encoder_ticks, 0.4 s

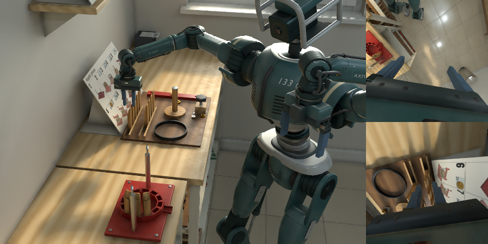R joints 110 100 -120 85 -92 80 -59, 301 -627 147, 0 0 -100, 70 -71 0, 28. L joints -3 128 30 108 135 -98 33, 334 319 479, 0 0 -100, 0 100 0, 110. Torso joints 457. Base. Camera 1185 964 1158, -51 -69 -52, -81 59 1
3300,3184,684,3013,998,2954,1381,28,2014,3509,2389,3274,3580,932,2420,110,457,0,0,2048

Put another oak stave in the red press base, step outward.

3264,3171,635,3005,1012,2854,1379,28,2014,3509,2389,3273,3580,932,2420,110,457,0,0,2048
